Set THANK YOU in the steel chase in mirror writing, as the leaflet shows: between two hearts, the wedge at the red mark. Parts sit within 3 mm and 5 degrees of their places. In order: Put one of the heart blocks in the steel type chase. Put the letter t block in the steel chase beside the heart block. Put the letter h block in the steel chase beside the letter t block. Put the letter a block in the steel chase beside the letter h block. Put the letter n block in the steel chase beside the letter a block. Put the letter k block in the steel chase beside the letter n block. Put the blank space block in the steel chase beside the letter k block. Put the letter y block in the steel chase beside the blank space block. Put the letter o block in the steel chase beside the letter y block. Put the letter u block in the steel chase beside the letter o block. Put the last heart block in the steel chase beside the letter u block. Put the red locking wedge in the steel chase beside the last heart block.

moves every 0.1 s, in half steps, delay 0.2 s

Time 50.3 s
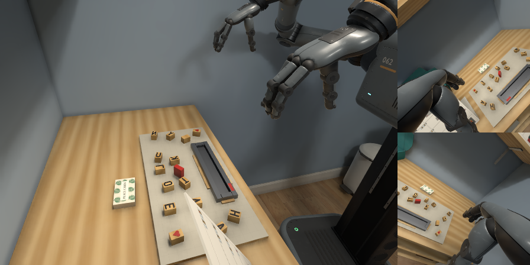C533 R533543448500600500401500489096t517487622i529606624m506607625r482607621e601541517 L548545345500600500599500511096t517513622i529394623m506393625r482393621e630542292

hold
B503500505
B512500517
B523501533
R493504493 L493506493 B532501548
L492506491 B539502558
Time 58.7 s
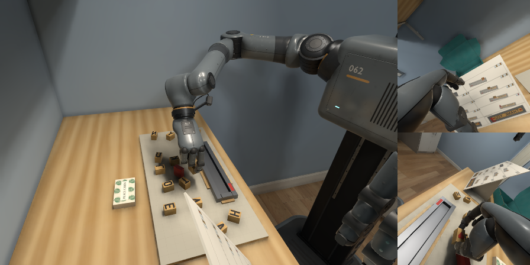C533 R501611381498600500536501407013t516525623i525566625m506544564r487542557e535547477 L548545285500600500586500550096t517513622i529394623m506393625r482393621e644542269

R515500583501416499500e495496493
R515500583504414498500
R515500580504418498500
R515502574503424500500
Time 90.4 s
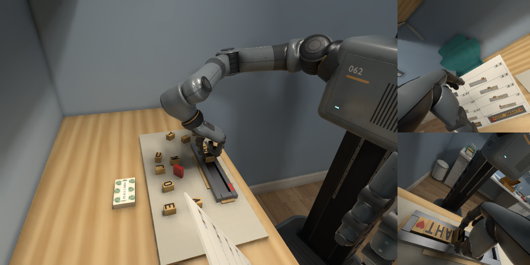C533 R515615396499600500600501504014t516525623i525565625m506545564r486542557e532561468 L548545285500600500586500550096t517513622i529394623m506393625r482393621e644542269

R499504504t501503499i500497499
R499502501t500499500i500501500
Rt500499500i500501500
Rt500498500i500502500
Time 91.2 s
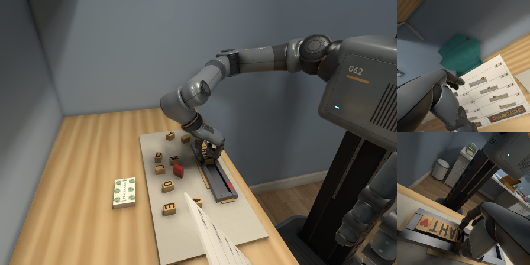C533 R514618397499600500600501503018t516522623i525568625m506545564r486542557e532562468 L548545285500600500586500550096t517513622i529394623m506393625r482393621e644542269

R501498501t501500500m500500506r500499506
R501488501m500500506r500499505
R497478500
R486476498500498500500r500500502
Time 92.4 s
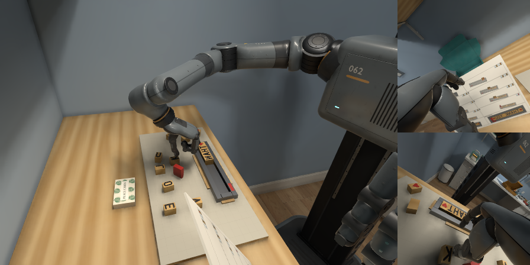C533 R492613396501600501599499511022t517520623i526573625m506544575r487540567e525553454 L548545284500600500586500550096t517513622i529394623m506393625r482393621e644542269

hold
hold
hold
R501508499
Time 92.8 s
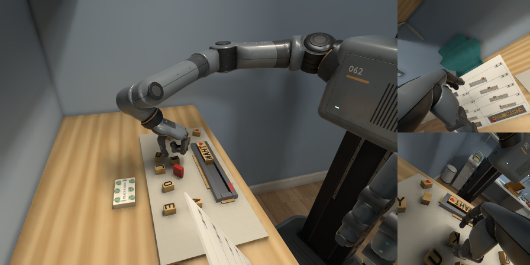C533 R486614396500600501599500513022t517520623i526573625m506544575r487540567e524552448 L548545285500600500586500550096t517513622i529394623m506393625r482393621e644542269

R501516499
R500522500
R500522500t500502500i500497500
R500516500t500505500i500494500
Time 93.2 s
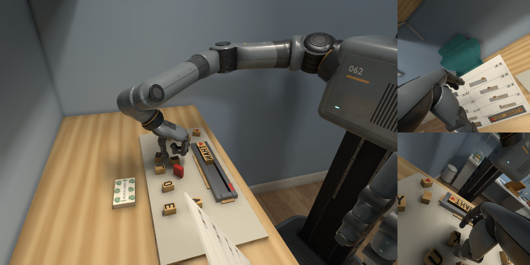C533 R487616396500600501599500513022t517520623i526573625m506544575r487540567e524552448 L548545284500600500586500550096t517513622i529394623m506393625r482393621e644542269

R500508500
R500504500t500504500i500494500
R501500501500502500500t500499500i500499500
R504488501500512500500t500503500i500495499
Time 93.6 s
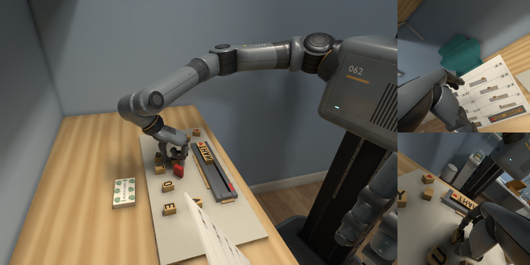C533 R486619396500600501599500513016t517523623i525568625m506544575r487540567e524554447 L548545285500600500586500550096t517513622i529394623m506393625r482393621e644542269

R506476500500524500500t500508498i499492497m500500497r500500497
R511466499499542501500t501511498i499490497
R518460497499558501500m500500497r500500497
R523470499500572500500t502511498i499490498m500500497r500500497e519472570
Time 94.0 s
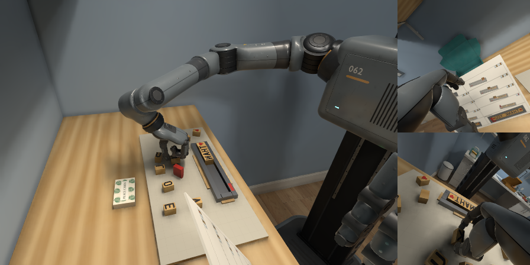C533 R487617396500600501600500504015t516524624i525566625m506544574r487540566e524553450 L548545284500600500586500550096t517513622i529394623m506393625r482393621e644542269

R525484498499580499500m500500497r500500497e525470575
R527492497497582500500i499490497m500500497r500500497
R525496496497582500500
R525498498499584499500m500500497r500501497
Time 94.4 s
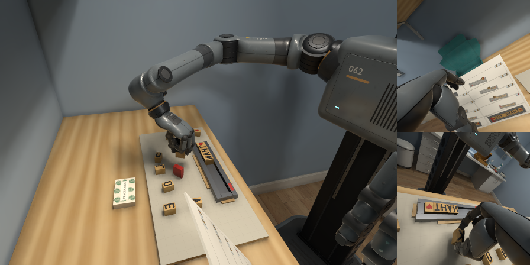C533 R492611395499600501589501454013t516525623i525565625m506544569r487540562e528548465 L548545285500600500586500550096t517513622i529394623m506393625r482393621e644542269

R525500498497584500500
R527500497497582500500
R525500498499580501500t503510498m500500497r500501499
R524500497499576501500
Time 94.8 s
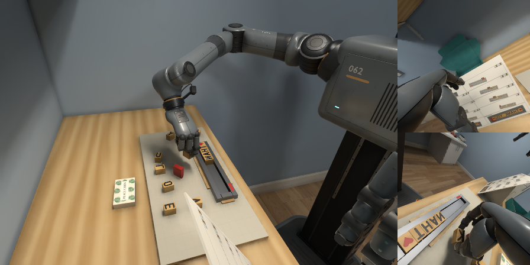C533 R497611395499600501544501410013t516525623i525565625m506544566r487541558e538540481 L548545285500600500586500550096t517513622i529394623m506393625r482393621e644542269

R522500496497568500500
R521500497497562500500
R521500497497560500500
R522500496497558500500
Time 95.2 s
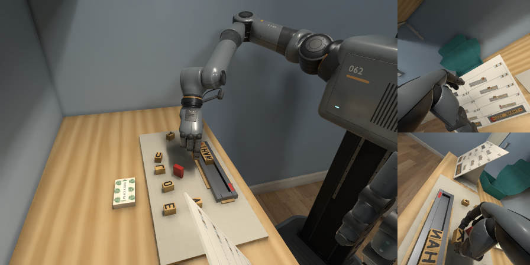C533 R502611394500600501488501401014t517525623i525565625m506544563r487542557e547532489 L548545285500600500586500550096t517513622i529394623m506393625r482393621e644542269

R525500496500562500500
R522500496500570500500
R518500495499566501500
R514498496497550503500
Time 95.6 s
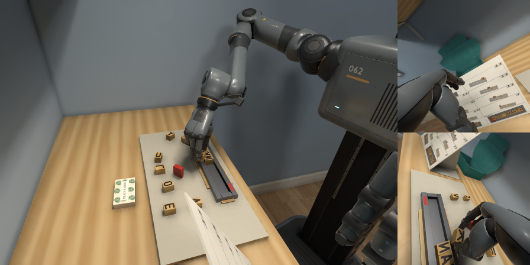C533 R507611394500600501444501417014t517525623i525565625m506544563r487542557e551531493 L548544285500600500586500550096t517513622i529394623m506393625r482393621e644542269

R511498496499536501500e491532498
R511500494500530500500e493572505
R511502496500530500500e505616507
R509502502500536500500e515650498
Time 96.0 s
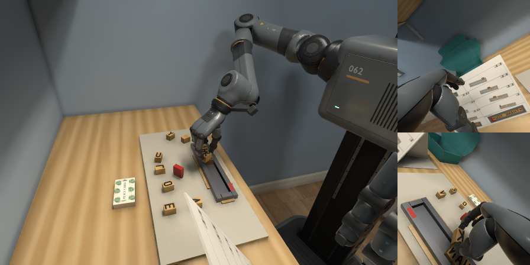C533 R511611393499600500416499445014t517525623i525565625m506544563r487542557e549536492 L548545284500600500586500550096t517513622i529394623m506393625r482393621e644542269

R513502503500550500500e514654475
R518504500500558500500e499618453
R517508496500546500500
R510510495503530500500
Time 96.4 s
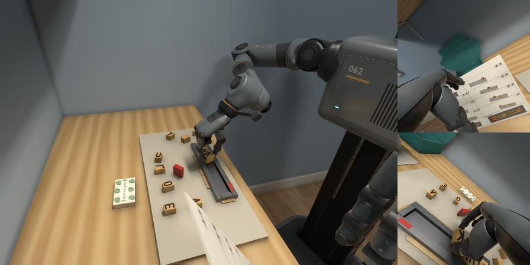C533 R513611393500600499404499472014t517525623i525565625m506544563r487542557e551565491 L548544285500600500586500550096t517513622i529394623m506393625r482393621e644542269

R504508498503514500500
hold
hold
hold
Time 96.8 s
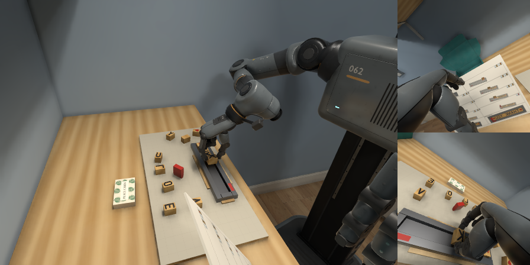C533 R515612392499600499400499498014t517525623i525565625m506544563r487542557e550575484 L548545284500600500586500550096t517513622i529394623m506393625r482393621e644542269

R500508500501498499500
R497516503503496497500
R498520506
R499518507
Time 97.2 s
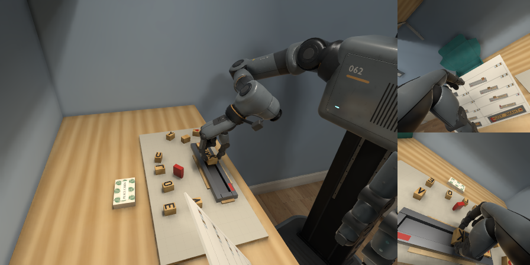C533 R515613392500600500400500497014t517525623i525565625m506544563r487542557e550575484 L548545285500600500586500550096t517513622i529394623m506393625r482393621e644542269

R499514504
R499508504t501508498i499493498m500501500r500501499
R500504503t501503500i500497500m500501500r500500499
R499502501t500499500i500501500m500499500r500499500
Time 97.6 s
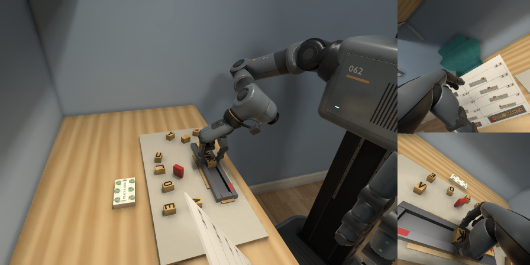C533 R515617394501600500400501496014t517525623i525565625m506544563r487542557e551576485 L548545285500600500586500550096t517513622i529394623m506393625r482393621e644542269

Rt500498500m500499500r500499501
Rt500498500i500502500
Rt500498500i500502500
Rt500496500i500506500m500500502r500500501
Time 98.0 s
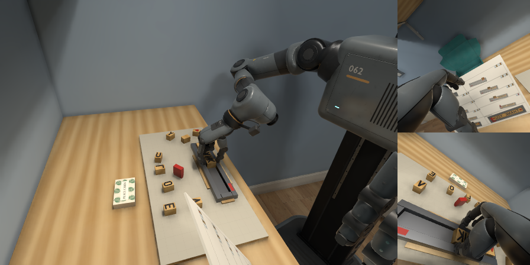C533 R515618394501600500400501496016t517523624i525567625m506544563r487542557e551575486 L548545285500600500586500550096t517513622i529394623m506393625r482393621e644542269

Rt500497500m500500506r500499505
Rt500499500r500499505
R500498503i500501500m500500506r500499506
R496488510500496500500m500500506r500500505
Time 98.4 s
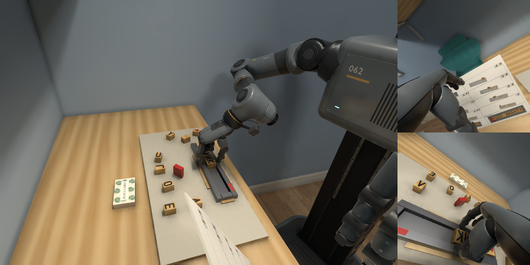C533 R515618394501600500400501496022t517520624i526572625m506544566r487541559e551575486 L548545285500600500586500550096t517513622i529394623m506393625r482393621e644542269

R487478521500494500500
R476478540500490500500m500500503r500500502
R467482559497484500500
R461490572499482501500
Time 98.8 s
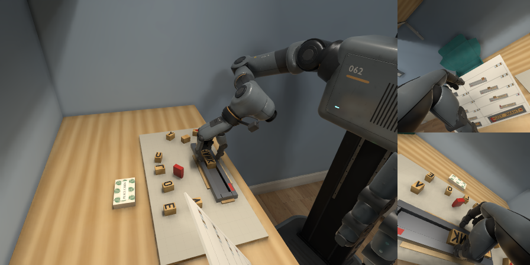C533 R513615396501600501400501493022t517520624i526573625m506544573r487540566e552572488 L548545284500600500586500550096t517513622i529394623m506393625r482393621e644542269

R457496576500480500500
R455498575500478500500
R455500575499478501500
R458500572499480501500
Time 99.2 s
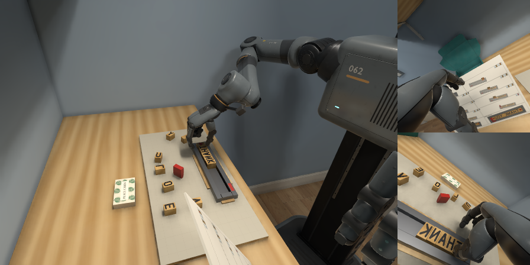C533 R505613411501600500402501480022t517520624i526573625m506543575r487540567e562553501 L548544285500600500587500550096t517513622i529394623m506393625r482393621e644542269

R460500566500484503500
R471504551501488501500
R482508532501492501500
R491506513
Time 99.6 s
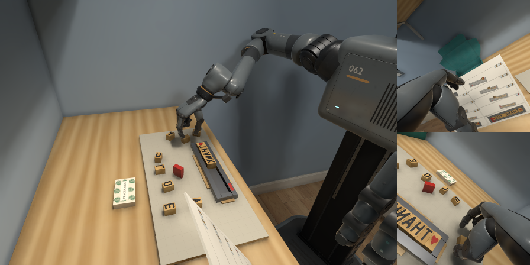C533 R496613426500600499406500465022t517520624i526573625m506543575r487540567e573549507 L548544285500600500586500550096t517513622i529394623m506393625r482393621e644542269

R497502503500500500500
hold
hold
R501508499
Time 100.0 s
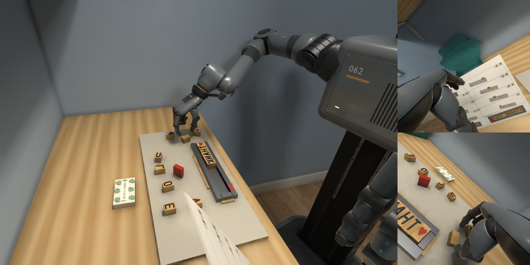C533 R493614431500600499408500461022t517520624i526573625m506543575r487540567e575549508 L548545284500600500586500550096t517513622i529394623m506393625r482393621e644542269

R500518497500498500500
R500522497
R500522500t500503500i499497500e494500498
R500516500t500505500i499495500e494498498
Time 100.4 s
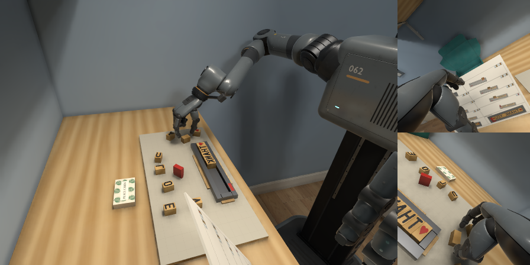C533 R493617430500600499408500460022t517520624i526573625m506543575r487540567e574549508 L548545285500600500586500550096t517513622i529394623m506393625r482393621e644542269

R500510500t500505500i499494500
Rt500504500i499494500
R500498500t500504500i500497500
R501488501t501503499i500496499
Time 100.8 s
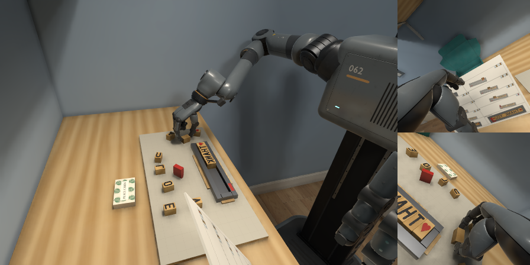C533 R493620430500600499408500460015t517524624i525568625m506543575r487540567e573549507 L548545285500600500586500550096t517513622i529394623m506393625r482393621e644542269

R503478500t501507498i499493497m500500498r500500498
R508466488500504500500t501510498i499489497m500500497r500500497
R513458474500508500500t501510498i499490497m500500497r500500497
R525458453500512500500t502510498m500500497r500500497
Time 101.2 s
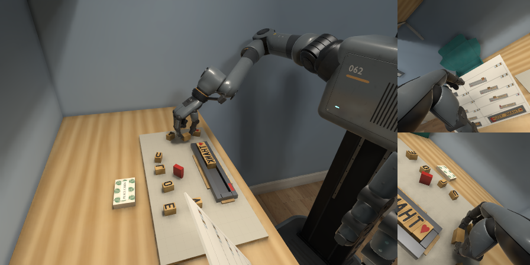C533 R493616430500600499408499461014t516525623i525566625m506544574r487540566e574549508 L548545285500600500586500550096t517513622i529394623m506393625r482393621e644542269

R534464437501514499500t502510498m500500497r500500497e461476484
R532480440501514499500m500500497r500500497e452462479
R525492453500512500500e459460480
R523498459500510500500m500500497r500500497e459450474
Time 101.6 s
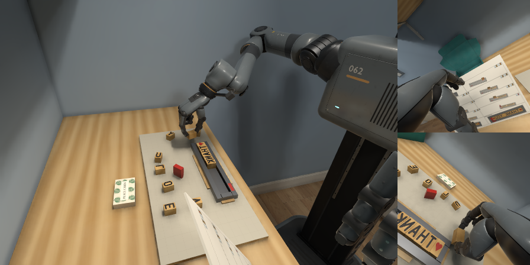C533 R499608419500600500405500470013t516525623i525566625m506544570r487540562e569546506 L548545285500600500586500550096t517513622i529394623m506393625r482393621e644542269

R522502463500508500500e458454469
R518500465500508500500m500500497r500501498e471516488
R515498468499508501500e490620496
R517502472499508499500e502660491
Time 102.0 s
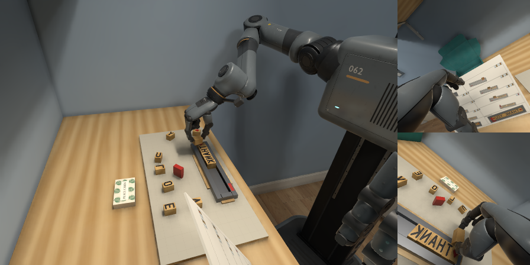C533 R504608411499600500403499477013t516525623i525566625m506544566r487540558e560536500 L548544284500600500586500550096t517513622i529394623m506393625r482393621e644542269

R517502475500506497500m500501498r500501499e501634474
R517500472500506500500e495592469
R517500472500508500500e491566468
R517500472500506500500e488546468
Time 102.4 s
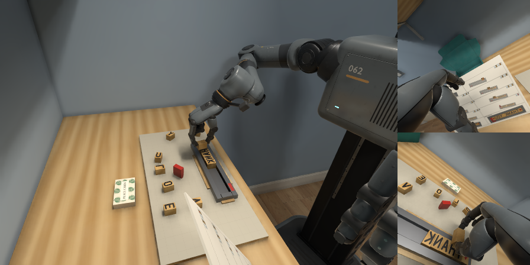C533 R508608404500600499401500483013t516525623i525566625m506544564r487542557e559563497 L548544285500600500587500550096t517513622i529394623m506393625r482393621e644542269

R522502460500508500500
R532506443500514500500
R535510440500516500500
R525516453501512499500
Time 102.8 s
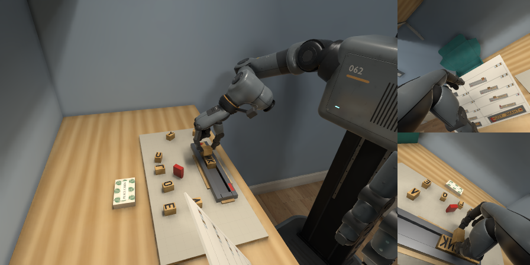C533 R512608396500600499401500490014t516525623i525566625m506545563r487542557e555575489 L548544285500600500586500550096t517513622i529394623m506393625r482393621e644542269

R515518474501506499500
R507516493
R501512501
hold
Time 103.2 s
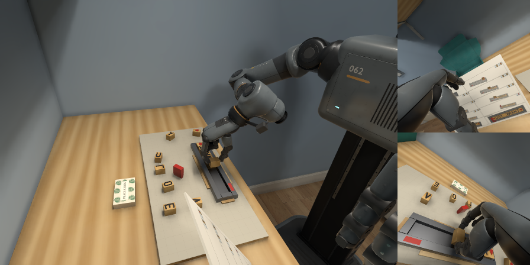C533 R517611387500600500400500497014t516525623i525566625m506545563r487542557e549584477 L548545284500600500586500550096t517513622i529394623m506393625r482393621e644542269

hold
hold
hold
R499508504t503511498r500501499
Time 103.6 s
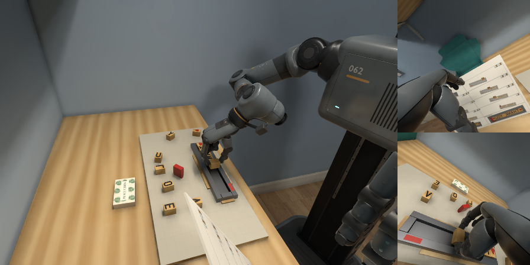C533 R517613387500600500400500497014t516525623i525566625m506545563r487542557e550584477 L548545284500600500586500550096t517513622i529394623m506393625r482393621e644542269

R498516506497502500500
R498518506
R498518506500500500500
R499514504
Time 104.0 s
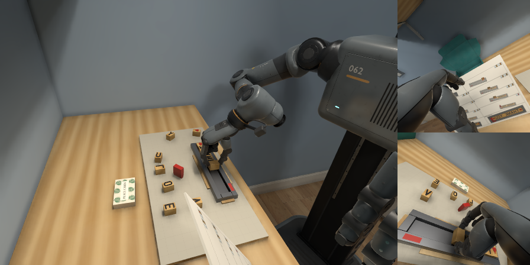C533 R517615388500600499400500498014t516525623i525566625m506545563r486543556e551584478 L548545285500600500586500550096t517513622i529394623m506393625r482393621e644542269

R499508504t502508498i499493498
R500504503t501503500i500497500
Rt500499500i500501500
R500502500t500499500i500501500
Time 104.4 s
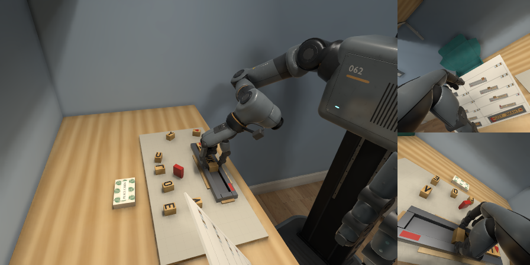C533 R516618389500600499400500498014t517525623i525566625m506545563r486543556e552584480 L548545285500600500586500550096t517513622i529394623m506393625r482393621e644542269

Rt500498500i500501500
Rt500498500i500502500
Rt500496500i500504500
Ri500504500
